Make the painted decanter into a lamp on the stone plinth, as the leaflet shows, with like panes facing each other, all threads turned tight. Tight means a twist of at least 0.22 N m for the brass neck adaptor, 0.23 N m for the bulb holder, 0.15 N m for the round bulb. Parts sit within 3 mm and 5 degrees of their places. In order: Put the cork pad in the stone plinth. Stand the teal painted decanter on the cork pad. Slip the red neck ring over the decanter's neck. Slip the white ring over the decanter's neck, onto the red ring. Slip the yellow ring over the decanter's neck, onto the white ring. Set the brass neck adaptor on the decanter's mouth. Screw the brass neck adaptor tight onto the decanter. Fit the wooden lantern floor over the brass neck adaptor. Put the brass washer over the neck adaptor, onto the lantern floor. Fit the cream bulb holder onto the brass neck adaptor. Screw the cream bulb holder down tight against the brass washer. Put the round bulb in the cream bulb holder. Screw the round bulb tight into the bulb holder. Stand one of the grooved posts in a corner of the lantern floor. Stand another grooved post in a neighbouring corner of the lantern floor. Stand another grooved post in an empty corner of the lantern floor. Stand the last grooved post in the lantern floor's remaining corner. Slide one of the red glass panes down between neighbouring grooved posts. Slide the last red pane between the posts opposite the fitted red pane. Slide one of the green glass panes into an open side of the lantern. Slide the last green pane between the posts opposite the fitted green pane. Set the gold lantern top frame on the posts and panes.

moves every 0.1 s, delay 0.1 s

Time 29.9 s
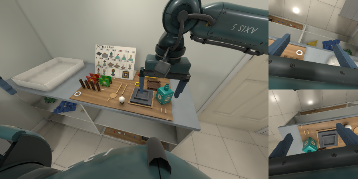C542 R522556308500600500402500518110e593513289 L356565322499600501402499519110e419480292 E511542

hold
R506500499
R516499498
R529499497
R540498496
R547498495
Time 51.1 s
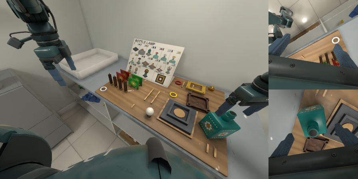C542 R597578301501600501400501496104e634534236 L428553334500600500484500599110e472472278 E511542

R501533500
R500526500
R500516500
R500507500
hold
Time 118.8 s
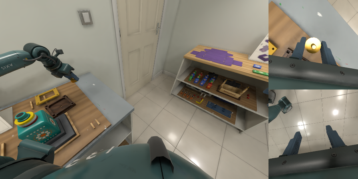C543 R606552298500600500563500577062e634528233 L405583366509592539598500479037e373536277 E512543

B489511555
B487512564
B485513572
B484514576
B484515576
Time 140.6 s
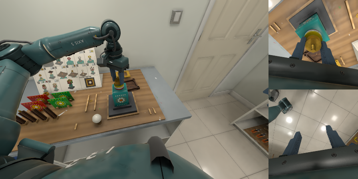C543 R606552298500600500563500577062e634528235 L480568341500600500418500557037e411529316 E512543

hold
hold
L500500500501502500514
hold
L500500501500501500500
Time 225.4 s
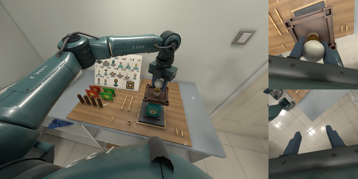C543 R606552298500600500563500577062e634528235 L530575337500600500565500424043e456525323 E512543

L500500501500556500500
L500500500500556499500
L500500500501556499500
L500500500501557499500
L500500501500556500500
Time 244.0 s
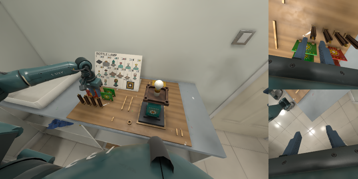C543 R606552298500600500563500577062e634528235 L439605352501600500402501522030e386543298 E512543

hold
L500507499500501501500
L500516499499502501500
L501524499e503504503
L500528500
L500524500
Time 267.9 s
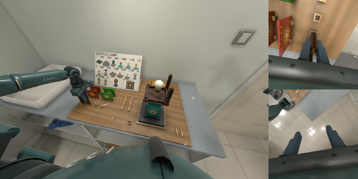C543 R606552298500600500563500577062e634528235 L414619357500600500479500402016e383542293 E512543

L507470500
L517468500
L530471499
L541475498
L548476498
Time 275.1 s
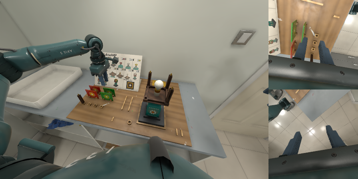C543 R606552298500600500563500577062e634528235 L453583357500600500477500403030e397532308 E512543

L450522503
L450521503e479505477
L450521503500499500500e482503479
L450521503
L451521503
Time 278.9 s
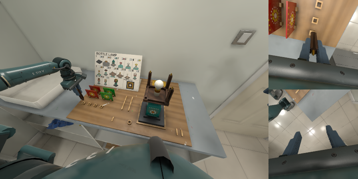C543 R606552298500600500563500577062e634528235 L408606358499600500479500402016e380539289 E512543

L547478486e506494509
L548479486e508495511
L548479486500500499500e510492513
L548479486
L548478486
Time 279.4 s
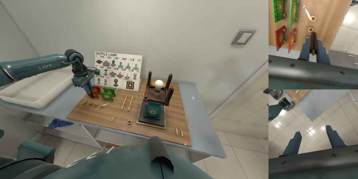C543 R606552298500600500563500577062e634528235 L433594351499600501480500402016e384535295 E512543

L548479486
L548479486
L548479485500501500500
L548479486
L548478486e531485522
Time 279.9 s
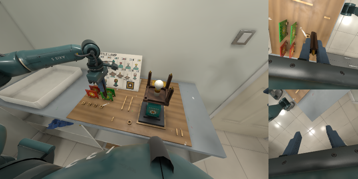C543 R606552298500600500563500577062e634528235 L459583343499600501479500402016e394531306 E512543

L548479486
L548479486
L547479486
L548478486
L547479486
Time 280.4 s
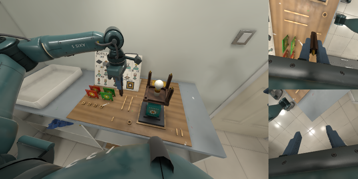C543 R606552298500600500563500577062e634528235 L485571336499600501479501402016e413524317 E512543

L548479486
L546480487
L540482488e537485503
L532488490500501499500e530489501
L520498494e518497501
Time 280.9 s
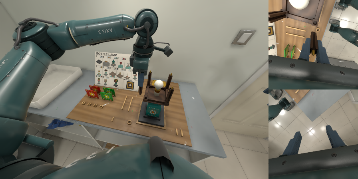C543 R606552298500600500563500577062e634528235 L509560328499600501479501402016e435516322 E512543

L510507498e508502501
L503507500
L500503500
hold
hold
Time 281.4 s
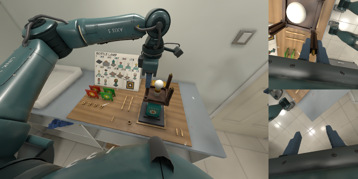C543 R606552298500600500563500577062e634528235 L515561327500600501478501402016e441516322 E512543

hold
L500502500
L500505501500501501500
L500506501
L500505501500501501500
L500505501
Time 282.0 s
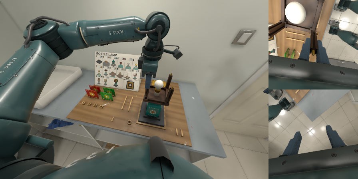C543 R606552298500600500563500577062e634528235 L515563327499600501477501403016e441516322 E512543

L499506502500501500500
L500506501500501500500
L500505500
L500505499
L500505500
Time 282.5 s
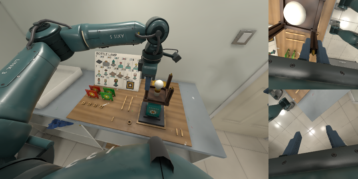C543 R606552298500600500563500577062e634528235 L515566328498600501476500403016e441518323 E512543

L500505500
L500504500
L500505500
L500505500
L500505500
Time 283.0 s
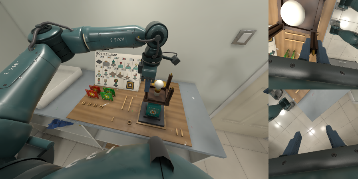C543 R606552298500600500563500577062e634528235 L515568328498600501476500403016e441519323 E512543

L500504500
L500503500
hold
hold
L500500500500500500514
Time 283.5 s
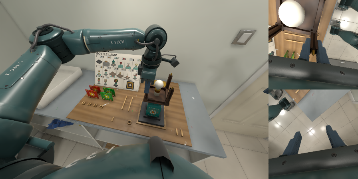C543 R606552298500600500563500577062e634528235 L515570328498600501476500403016e441520323 E512543

hold
hold
hold
L500494500
L500483500
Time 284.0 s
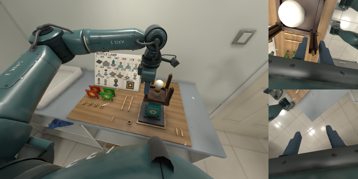C543 R606552298500600500563500577062e634528235 L515570328498600501476500403030e441520323 E512543

L500472501
L500463501
L496466502
L489478505
L479495511500500500491
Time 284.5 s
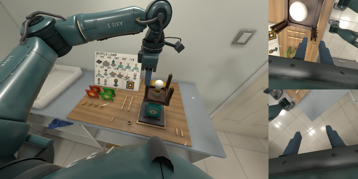C543 R606552298500600500563500577062e634528235 L514556328498600501476501403030e441513321 E512543

L469511515
L462521518
L459525521
L458526521
L456527521500499500500e463515491
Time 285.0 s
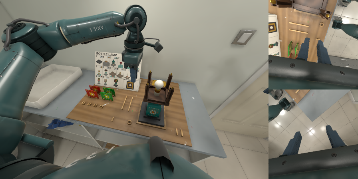C543 R606552298500600500563500577062e634528235 L498561336499600501476501403021e426519320 E512543

L456526521e465513489
L457526521
L457527521
L457526521500499500500
L457525522
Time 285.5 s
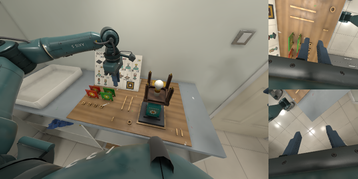C543 R606552298500600500563500577062e634528235 L474575347499600500476500403021e407527314 E512543

L457526522
L457527521500500500500
L457526521
L457526521
L457526522500499500500e489507490
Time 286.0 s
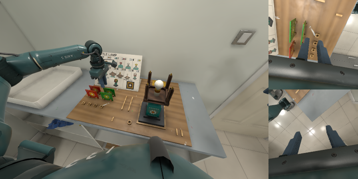C543 R606552298500600500563500577062e634528235 L451589359499600500477500403021e396534308 E512543

L457526522e492506493
L457526521e495508495
L457526521e497508497
L459524520
L465521517501499500500
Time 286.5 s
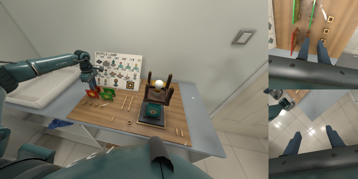C543 R606551298500600500563500577062e634528235 L428603370500600500478500402021e393538305 E512543

L475516513
L485509508
L495503503500500500500
hold
L500500500
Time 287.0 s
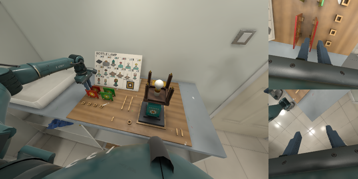C543 R606551298500600500563500577062e634528235 L416610376500600500479500402021e394541305 E512543

hold
L500506500
L500517500
L500524500
L500525500
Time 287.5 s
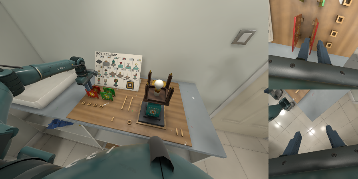C543 R606551298500600500563500577062e634528235 L416615376500600500479500402021e394543306 E512543

L501519500
L500510500
L500504500
hold
hold
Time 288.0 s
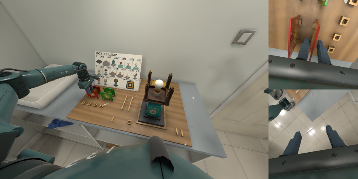C543 R606551298500600500563500577062e634528235 L416622376500600500479500402021e396546306 E512543

L500500500500500500480
hold
hold
hold
hold
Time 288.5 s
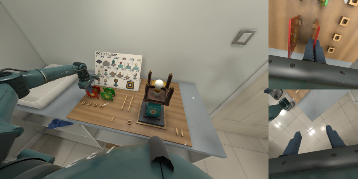C543 R606551298500600500563500577062e634528235 L416622376500600500479500402004e396546306 E512543

hold
L500489500
L500476500
L502467500
L505465499
L507468498
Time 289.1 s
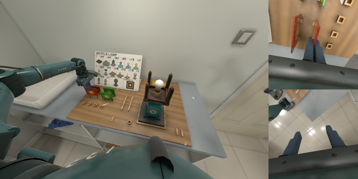C543 R606551298500600500563500577062e634528235 L416613376500600500479500402004e394543306 E512543

L509472498
L513473497
L519472496
L530470493
L540467491
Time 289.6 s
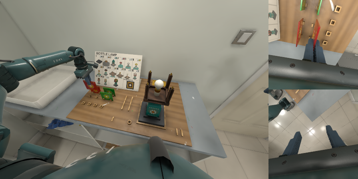C543 R606551298500600500563500577062e634528235 L422598374500600500479500402004e393537305 E512543

L544467490e512484510
L545468490
L545469490
L545469490
L546468490
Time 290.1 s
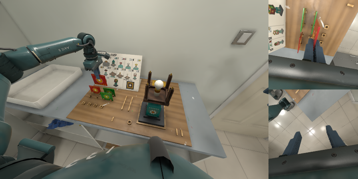C543 R606552298500600500563500577062e634528235 L445581369500600500479500402004e399531310 E512543

L545468490
L545468489
L545468490
L545469490
L545468490
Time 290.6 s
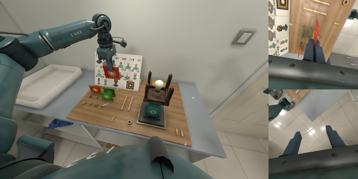C543 R606552298500600500563500577062e634528235 L469564364500600500479500402004e412523316 E512543

L544469490
L545469490500501500500e538479505
L546469490e541473501
L547471489e543472498
L549476489500500500500e545479497
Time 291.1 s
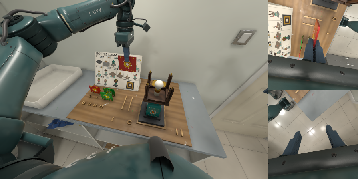C543 R606552298500600500563500577062e634528235 L494547359500600500479500402004e432512320 E512543

L550481489
L552488488
L553494488
L548499489
L540501491
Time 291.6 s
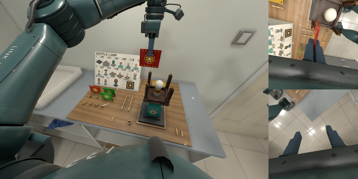C543 R606552298500600500563500577062e634528235 L521538352499600500479500402004e458505317 E512543

L526507494
L513511497
L504509500
L501503500
hold
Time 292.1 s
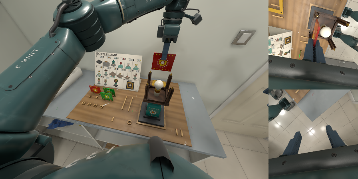C543 R606552298500600500563500577062e634528234 L533542350500600500479500402004e470507315 E512543

hold
hold
L500501500
L500503500500501499500
L499504500
L499504500500502498500
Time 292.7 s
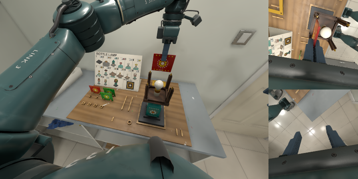C543 R606552298500600500563500577062e634528235 L533543350500600501478501403004e469508315 E512543

L499504500499501498500
L499503500499500497500
L500503500499500497500
L499502500499500497500
L499502500
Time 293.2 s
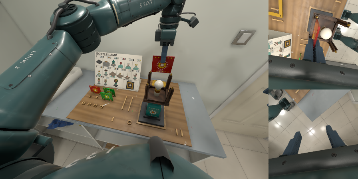C543 R606552298500600500563500577062e634528235 L533545350505600499477500403004e466509317 E512543

L500503500
L500504500
L500503500
L499503501
L498503501
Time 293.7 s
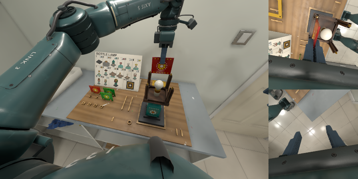C543 R606552298500600500563500577062e634528234 L533546350506600499477500403004e464510318 E512543

L498504500
L500505500501500501500
L501505500501500502500
L502503499501500503500
L502502499501500503500
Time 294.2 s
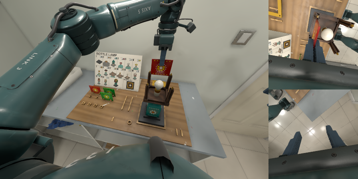C543 R606552298500600500563500577062e634528235 L532549350504600500477501403004e464511318 E512543

L502502499501500503500
hold
hold
L500500500
hold
L500501500
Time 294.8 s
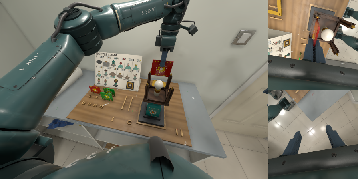C543 R606552298500600500563500577062e634528235 L533549349501600501477501403004e466511317 E512543

L500507500500500501500
L500514501
L500520500500500501500
L500524500
L500525500
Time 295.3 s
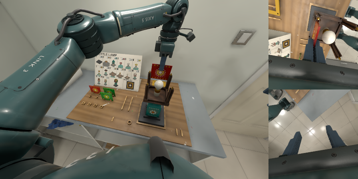C543 R606552298500600500563500577062e634528235 L533556350499600501477501403004e466513318 E512543

L501525500
L501523500
L500519500500500500513
L500511500
hold
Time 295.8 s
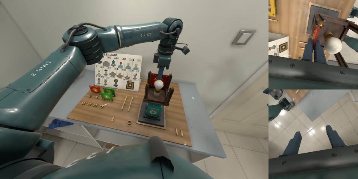C543 R606552298500600500563500577062e634528235 L533568350499600501477500403011e465519320 E512543

hold
hold
hold
hold
L500489500
